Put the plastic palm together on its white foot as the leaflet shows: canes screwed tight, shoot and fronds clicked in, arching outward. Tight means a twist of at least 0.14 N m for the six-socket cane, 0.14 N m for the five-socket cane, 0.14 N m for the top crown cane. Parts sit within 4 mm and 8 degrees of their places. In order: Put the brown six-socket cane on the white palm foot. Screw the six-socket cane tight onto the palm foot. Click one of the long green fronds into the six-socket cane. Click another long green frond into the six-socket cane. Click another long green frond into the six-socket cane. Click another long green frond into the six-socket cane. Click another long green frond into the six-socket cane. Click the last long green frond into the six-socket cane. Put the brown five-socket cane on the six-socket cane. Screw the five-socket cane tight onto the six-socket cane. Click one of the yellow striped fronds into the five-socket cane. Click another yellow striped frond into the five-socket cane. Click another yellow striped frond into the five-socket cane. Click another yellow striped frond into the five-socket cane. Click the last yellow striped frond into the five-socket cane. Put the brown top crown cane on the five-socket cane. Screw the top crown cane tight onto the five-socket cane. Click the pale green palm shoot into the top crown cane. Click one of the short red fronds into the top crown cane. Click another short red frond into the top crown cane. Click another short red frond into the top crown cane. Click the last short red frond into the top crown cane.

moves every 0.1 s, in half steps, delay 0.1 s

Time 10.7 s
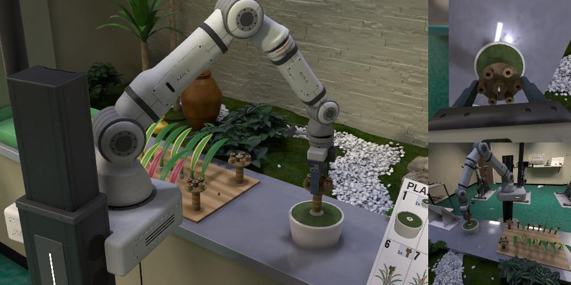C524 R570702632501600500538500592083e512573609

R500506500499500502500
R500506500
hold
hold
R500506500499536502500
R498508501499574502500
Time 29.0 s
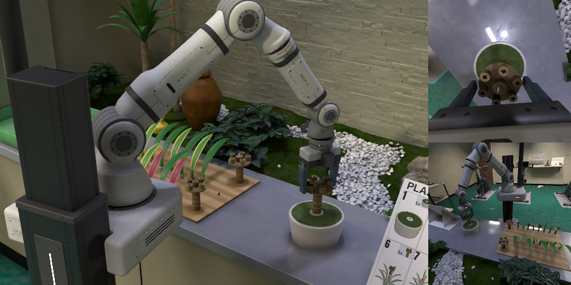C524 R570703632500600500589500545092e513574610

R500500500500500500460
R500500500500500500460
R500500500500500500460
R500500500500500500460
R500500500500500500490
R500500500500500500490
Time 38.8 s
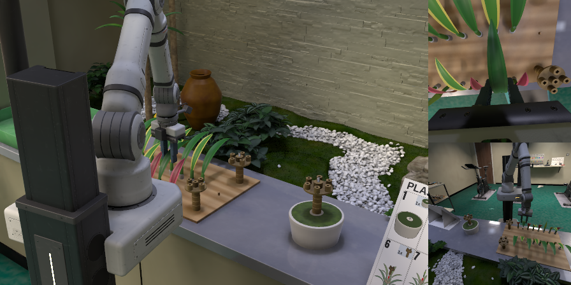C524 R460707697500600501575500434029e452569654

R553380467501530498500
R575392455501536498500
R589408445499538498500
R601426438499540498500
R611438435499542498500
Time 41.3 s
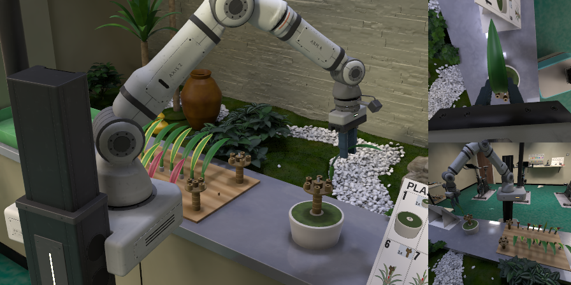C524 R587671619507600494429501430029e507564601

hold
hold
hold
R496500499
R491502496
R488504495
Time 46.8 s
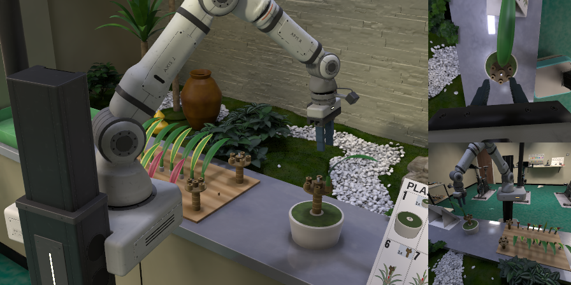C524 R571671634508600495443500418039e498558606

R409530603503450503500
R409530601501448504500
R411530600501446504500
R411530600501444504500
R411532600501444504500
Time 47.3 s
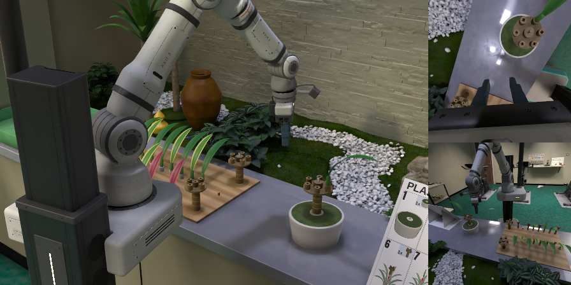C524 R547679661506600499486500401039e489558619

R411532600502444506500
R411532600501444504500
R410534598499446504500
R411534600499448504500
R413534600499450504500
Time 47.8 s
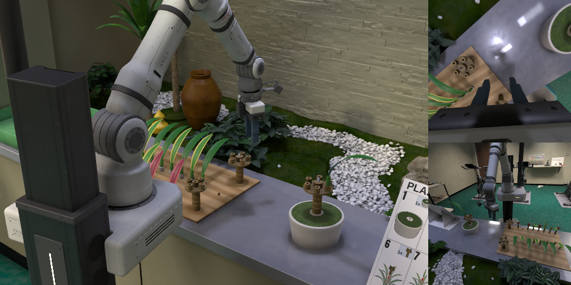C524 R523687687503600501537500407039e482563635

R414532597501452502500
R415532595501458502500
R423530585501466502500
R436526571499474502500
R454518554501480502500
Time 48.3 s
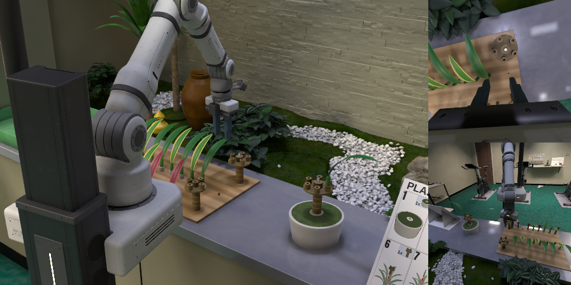C524 R501696712501600500570500429039e472573651

R469512537501488502500
R482506519501494502500
hold
hold
R500500500
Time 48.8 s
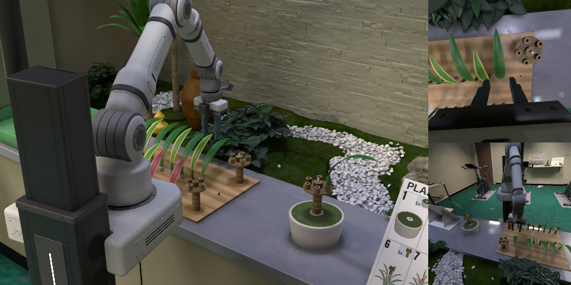C524 R493699721500600500578500437039e469578657

hold
R500506500
R500516500
R500534500
R500552500
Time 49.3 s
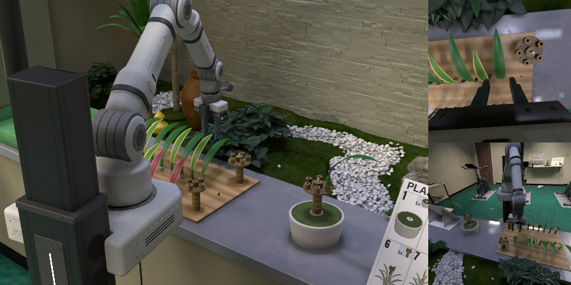C524 R493700721499600500577500437039e469579657

R500558500501500498500
R500556500
R499546498
R500538500
R500528500
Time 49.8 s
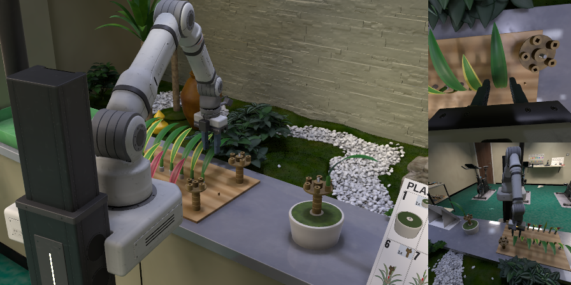C524 R493714721500600500577500437039e471587662

R500518500
R499510498
hold
hold
R500502500498500501500
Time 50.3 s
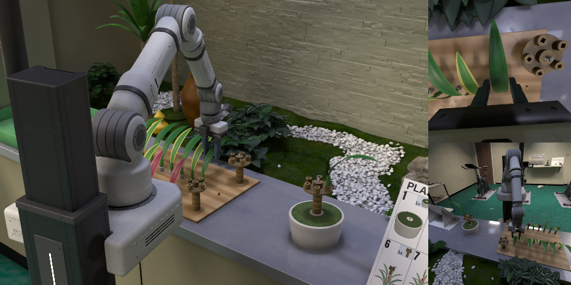C524 R494718721500600501577500437039e471590664

R500502500498500501461
hold
hold
hold
hold
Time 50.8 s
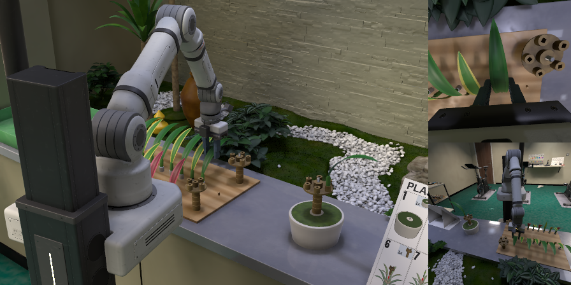C524 R493718721500600500577500437030e472590664

hold
hold
hold
R499482498
R501460498
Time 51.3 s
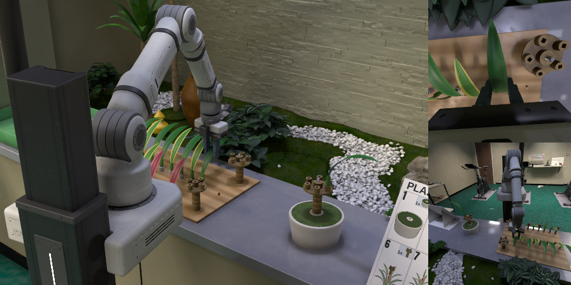C524 R494718721500600500577500437028e472590664

R507424494500502500500
R517404485502506499500
R539396467502512499500
R563402448502514499500
R583416432499516498500
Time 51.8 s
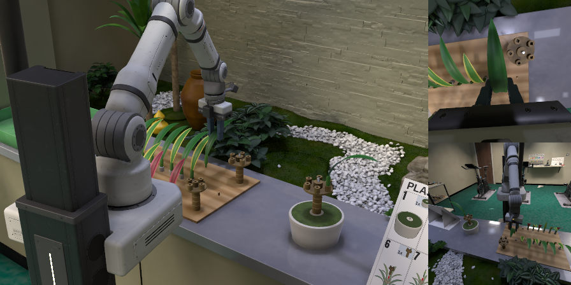C524 R499697716501600502574501432028e471576655

R594430423501518498500
R600444416501520498500
R603452413501522498500
R605462414501522498500
R605468414501522496500
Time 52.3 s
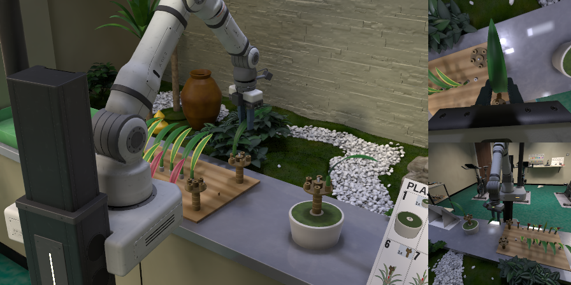C524 R525681695503600503560501420028e480563637

R607472412501522496500
R606476410501522496500
R609480411501522496500
R609482411501522496500
R608486409501520498500
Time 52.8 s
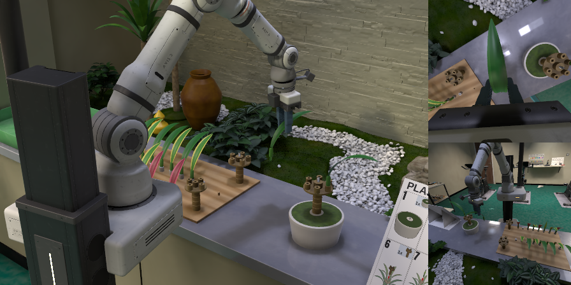C524 R553674671506600504543501410028e490560623

R609488411501518498500
R605490412499518496500
R600492418499516496500
R586494427499512498500
R570498442499510498500
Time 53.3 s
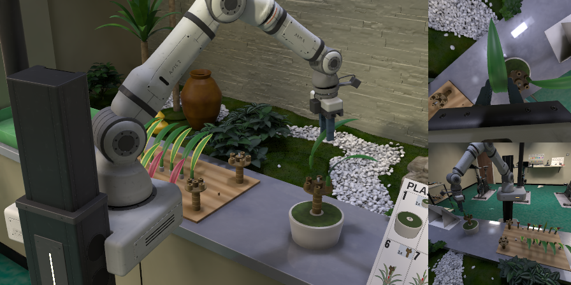C524 R580671648509600504529501404028e502564612

R547498461
R531500475499504498500
R515498488
hold
R500500500
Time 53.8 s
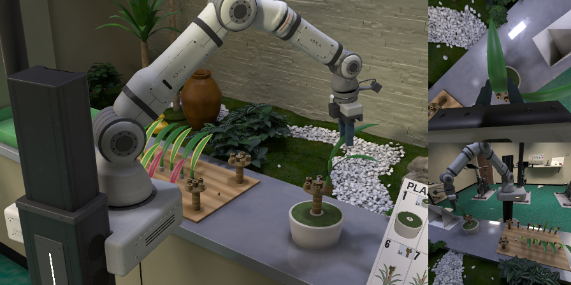C524 R590671640510599503524501403028e508568608

hold
hold
R499500496
R498502492
R497506490500498500500
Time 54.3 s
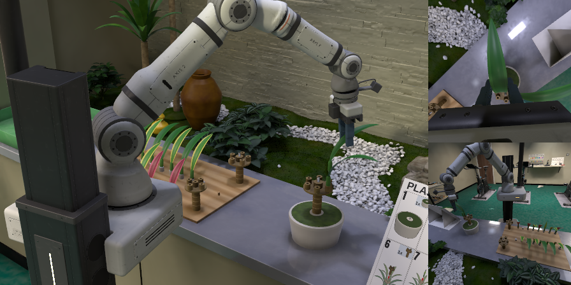C524 R590671640510599503524500403028e508568608

R497506490
R498506492
R500504494
R501506496500498500500
R499506496
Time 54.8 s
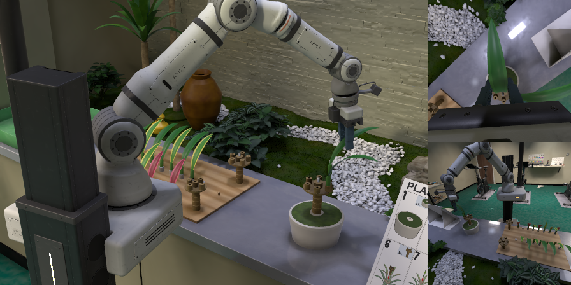C524 R590673638510599503526500403028e509568607

R499508498
R499508498
R500510500
R500512500
R500512500
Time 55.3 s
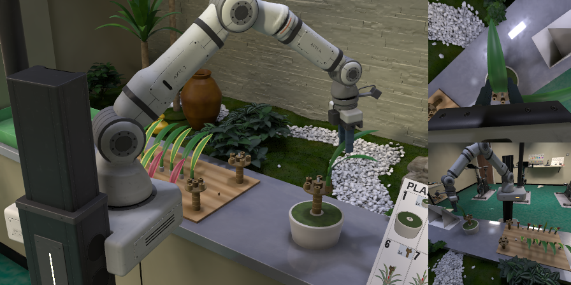C524 R589675638510599503526501403028e509569607

R500512500
R500510500
R500512500
R500512500
R500518500
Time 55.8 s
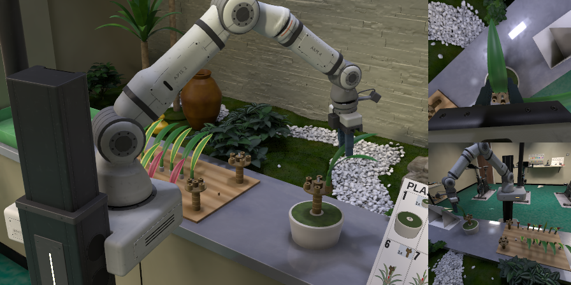C524 R589677638510599504526501404028e510570608

R500522500
R498526501
R498528501
R498534501
R500502500501500502500
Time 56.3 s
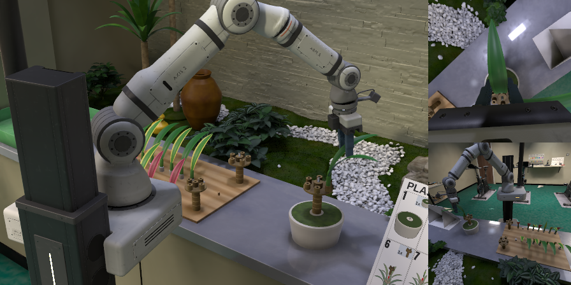C524 R590678638511599504526501404028e510570608

hold
hold
hold
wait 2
R498498501
R498494501
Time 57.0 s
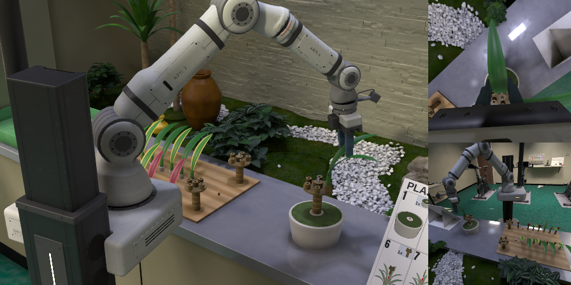C524 R589678638511599504526501404028e510570607

hold
R500494500501502502500
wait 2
R501496502
R501498502
hold
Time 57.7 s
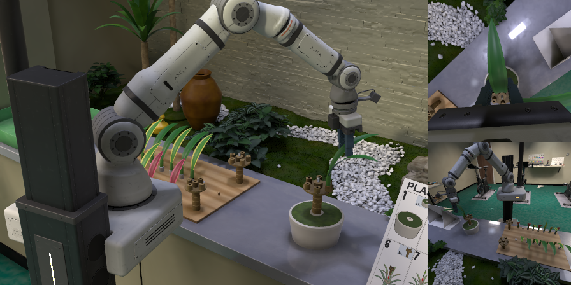C524 R589678638510599503526501404028e510570607

hold
R500500500500500500500
hold
hold
hold
R500500500500500500518
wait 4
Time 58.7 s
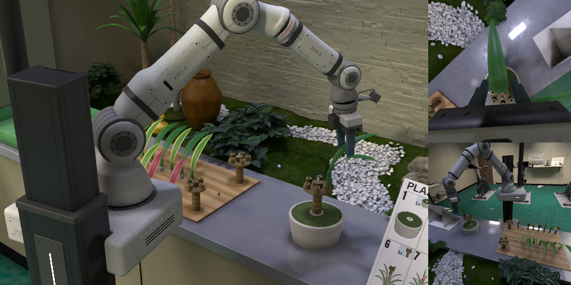C524 R589678638510599504526501404046e510570607

hold
R500494500
R500478500
R500458500
R500438500
R495436505501500502500
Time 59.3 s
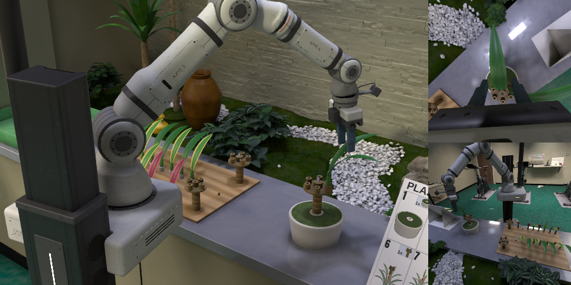C524 R589672638510599504526501404046e509568607

R480454518
R459480534499496502493
R436500554498492501500
R416514572500490500500
R404522581501488502500
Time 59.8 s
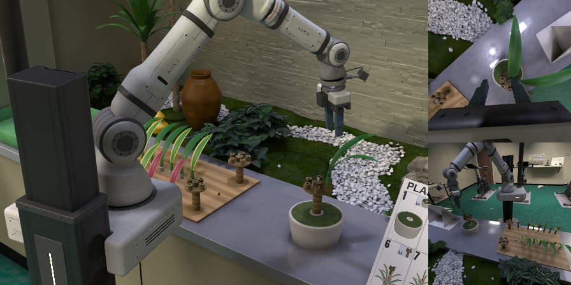C524 R579665646509599503530501405040e501562609

R400526584499486504500
R401528586499484502500
R401528586499482502500
R400528584499482502500
R400530584499482504500
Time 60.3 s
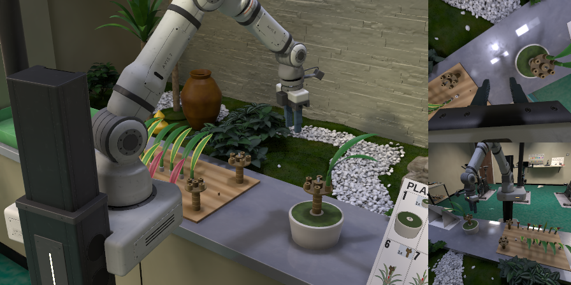C524 R553672669507600503543500410039e491559619

R400532584499482504500
R400532584499482504500
R402534584499482502500
R402534584501482502500
R402532584501482502500
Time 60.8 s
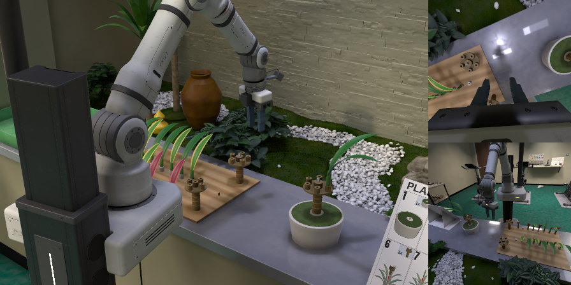C524 R527680691504600502557500418039e482561632

R400532582499482504500
R400534584499482504500
R402534584499484502500
R402534584499484502500
R404534583499484502500
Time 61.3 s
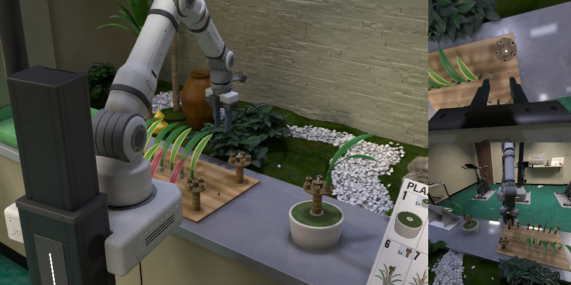C524 R501689714502600501569500428039e472569648

R407534578501486502500
R416530572501490502500
R429524560501492502500
R446518547500494500500
R463512533500496500500
